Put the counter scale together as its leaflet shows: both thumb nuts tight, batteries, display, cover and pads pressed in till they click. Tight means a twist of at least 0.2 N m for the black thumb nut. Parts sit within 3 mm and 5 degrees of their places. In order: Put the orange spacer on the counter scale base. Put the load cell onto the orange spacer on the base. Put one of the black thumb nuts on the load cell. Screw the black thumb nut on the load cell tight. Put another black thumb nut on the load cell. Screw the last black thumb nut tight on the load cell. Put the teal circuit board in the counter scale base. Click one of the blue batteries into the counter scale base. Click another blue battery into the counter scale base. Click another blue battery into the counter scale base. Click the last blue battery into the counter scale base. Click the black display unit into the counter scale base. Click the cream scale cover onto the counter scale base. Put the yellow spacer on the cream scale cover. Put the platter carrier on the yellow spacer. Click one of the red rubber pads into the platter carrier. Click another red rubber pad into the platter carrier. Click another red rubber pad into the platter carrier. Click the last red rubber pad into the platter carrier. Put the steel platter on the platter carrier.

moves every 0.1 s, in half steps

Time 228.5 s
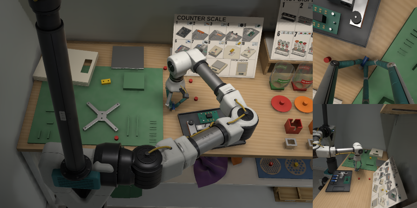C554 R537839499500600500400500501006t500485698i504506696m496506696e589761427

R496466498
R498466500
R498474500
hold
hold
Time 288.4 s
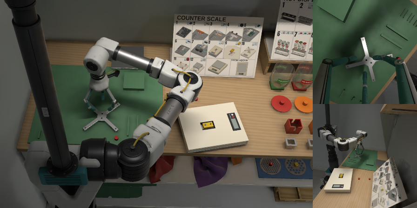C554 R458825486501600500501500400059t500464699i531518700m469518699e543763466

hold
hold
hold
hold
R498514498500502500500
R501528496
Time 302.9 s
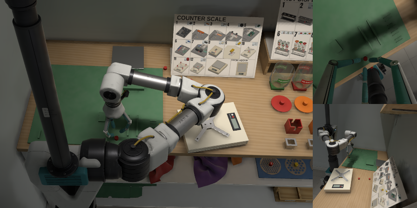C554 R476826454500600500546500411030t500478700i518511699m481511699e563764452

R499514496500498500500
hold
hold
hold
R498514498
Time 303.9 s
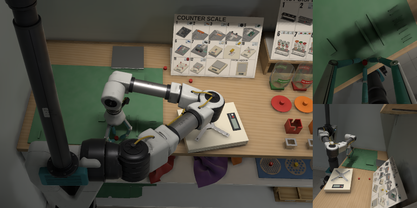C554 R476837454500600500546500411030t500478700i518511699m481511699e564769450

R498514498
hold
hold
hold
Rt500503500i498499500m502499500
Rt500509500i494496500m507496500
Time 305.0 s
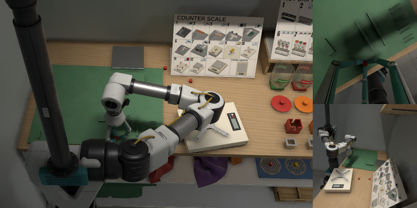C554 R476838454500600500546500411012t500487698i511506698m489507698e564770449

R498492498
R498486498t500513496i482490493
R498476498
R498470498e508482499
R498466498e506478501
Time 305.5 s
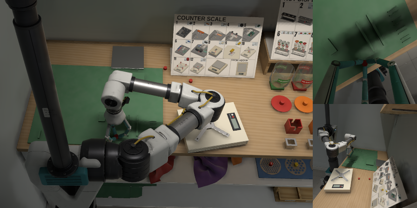C554 R476834454500600500546500411012t500487698i511506698m489507698e564769450

R498466498
R498474500
hold
hold
R498498498
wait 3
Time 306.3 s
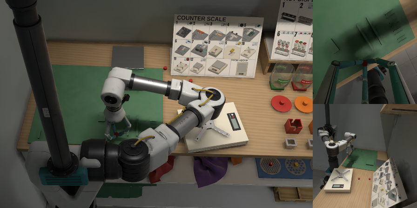C554 R476830454500600500546500411012t500487698i511506698m489507698e564766450

R498476498
R502454500i481491492m518488492
R516440504
R539442509
R574458520
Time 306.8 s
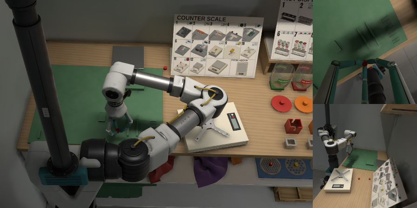C554 R479822455500600500546500411012t500487698i510507698m489506698e566762449

R607474528
R637490532i483489492
R653496530
R663498519
R666496507
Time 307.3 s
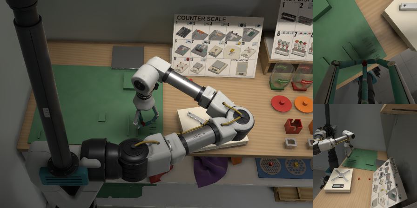C554 R508819461499600500546500411012t500487698i510506698m489506698e586757420

R667498487
R665496471
R661496456
R653496451e505462335
R637500453e496474360
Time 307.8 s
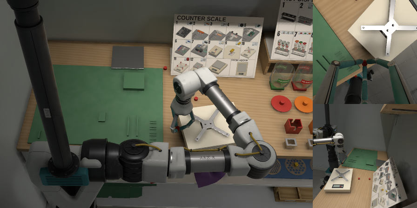C554 R541819457499600500546500411012t500487698i510506698m489506698e593748382

R616506458e490482390
R580516470e489486430
R549526480
R521520493
R508508497500500498500
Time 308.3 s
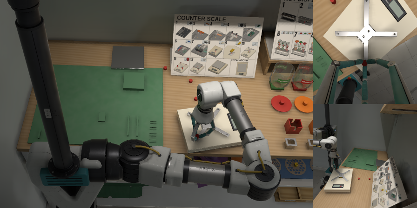C554 R562823450500600500546500411012t500487698i510506698m489506698e592746366

R500500498
hold
hold
Ri484488493m519490492
R498498498
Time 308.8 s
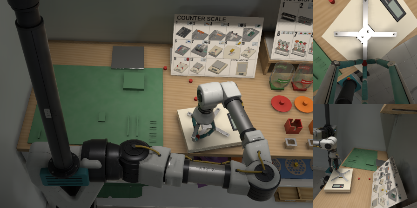C554 R562824450500600500546500411012t500487698i510506698m489506698e592745366

R498500498
R500504498
R500510500498500502500i482490492m517488492
R500514500
R498516500
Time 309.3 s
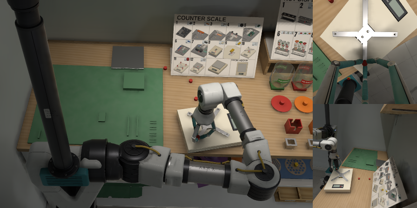C554 R562825450499600499546499411012t500487698i511506698m490507698e592745367

R496516498
hold
hold
R498502498
hold
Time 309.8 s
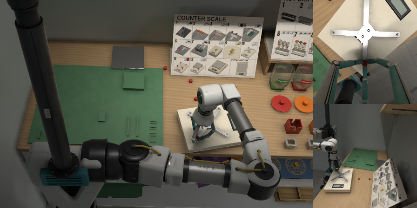C554 R562827450499600499546499411012t500487698i510506698m490507698e592745367

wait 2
R498504498
R498508498
hold
Rm517487492
R498500498
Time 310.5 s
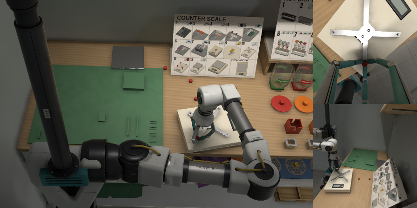C554 R562828450499600499546500411012t500487698i511505698m489506698e592745367

R498492498
R498488498
R498486498
R498490498
R498496498
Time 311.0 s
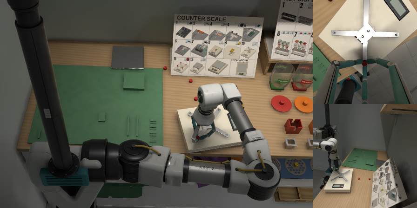C554 R562826450499600499546499411012t500487698i510505698m489506698e592745367

hold
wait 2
Rt500507498i491495497m509494496
Rt500500501i500500501m500500501
Rt500499500i501500500m499500500
Rt500499499i501501499m499500499
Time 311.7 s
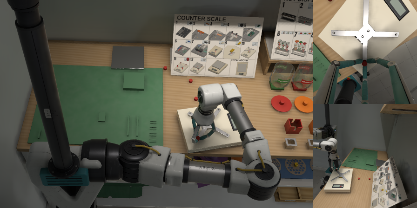C554 R562826450499600499546499411016t500485699i512506698m488507699e592745367

Rt500498499i501501499m499501499
Rt500497500i502501500m498501500
Rt500497500i502501500m497501500
Rt500497501i503502501m496502501
R496494499t500498501i504502501m496502501
R496484499t500498501i503502501
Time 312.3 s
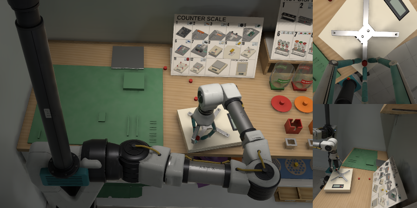C554 R562826450499600499546499411025t500480699i516509699m483509699e592745367

R498472500i502502501
R498458498t500499500m499501500
R498452498
R496454498
R498466498
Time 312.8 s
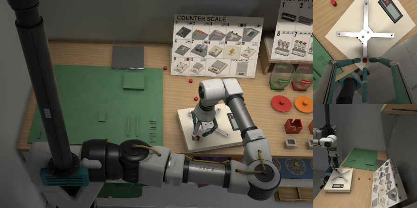C554 R562819450499600499546500411029t500479699i518510700m482511699e592745366

R498480498
hold
hold
hold
R493498507500508498500
R490498519502516498500
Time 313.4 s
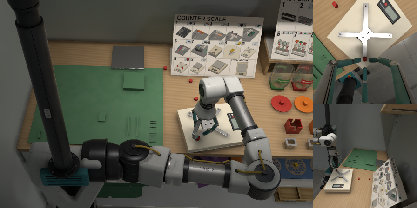C554 R562816450500600499545499411029t500479699i518510700m482511699e592745367

R482498532502526498500
R478498544502536498500
R473498555500548498500
R467498568500556498500
R459498582502568496500
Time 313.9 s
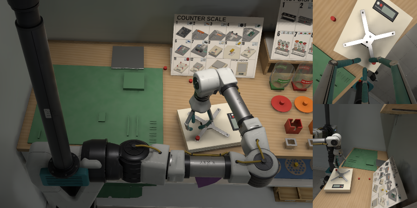C554 R558817460501600500518499402029t500479699i518511700m482511699e593748380

R454498591504576497500
R451498603504586497500e491528620
R448498610504592497500e482524627
R445498616506598497500
R443498618506600497500
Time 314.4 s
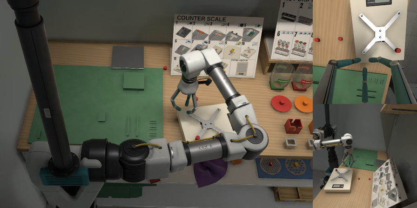C554 R549817481503600501462501407029t500479699i518511700m482511699e590754407

R443498618508600497500
R443498618508600497500
R443498618508600497500
R443498618510600497500
R443498618510598497500
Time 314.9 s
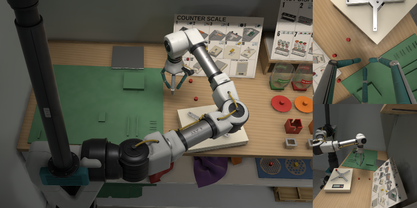C554 R535817510506600502406506466029t500479699i518511700m482511699e578758434

R445498616510598497500e427502598
R449498616512598500500
R455498617512598500500
R465498615512594500500i501500500
R476498610512588500500
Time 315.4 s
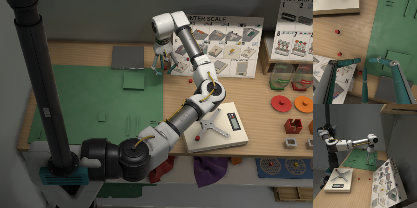C554 R525817536509600503408507538029t500479699i518511700m482511699e560758455

R487498599512580500500
R495498588512570500500
R498500576510560499500
R498504564510548499500
R496524546508536499500
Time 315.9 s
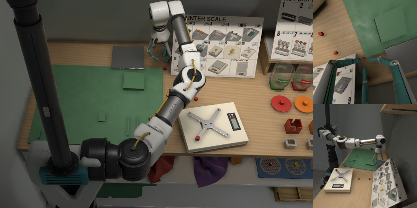C554 R524818554510599504436503577030t500479699i519511700m482511699e543756467

R498540530506526499500
R498552516
R499548506
R498532500502502498500
hold
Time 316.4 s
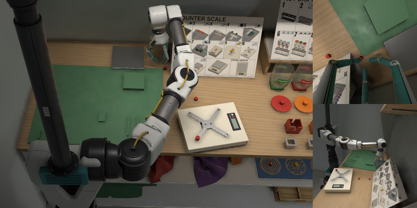C554 R524828560512599505449501586030t500479699i519511700m482511699e538759469

hold
R498498498
hold
hold
Rt500488500i489494500m511494500
hold
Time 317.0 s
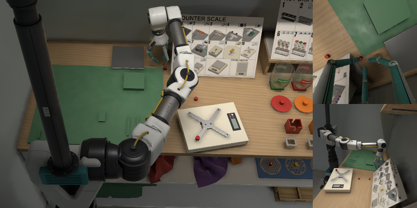C554 R524828560512599506449501586026t500471699i513507700m487508699e539760469

hold
hold
hold
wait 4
R508512501
R515528506500500502500
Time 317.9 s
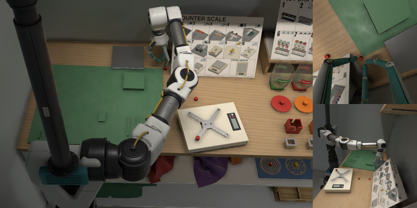C554 R524829561512599506449501586021t500467699i508505700m492505699e539760469

R517542506
R513542506
R508536503
R504530501
R502520496
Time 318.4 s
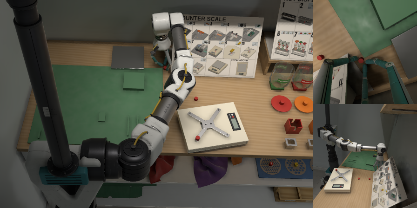C554 R527838562511599505449501586021t500467699i508505700m492505699e537763470

R503510494
R501502494
hold
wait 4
R499496496
hold
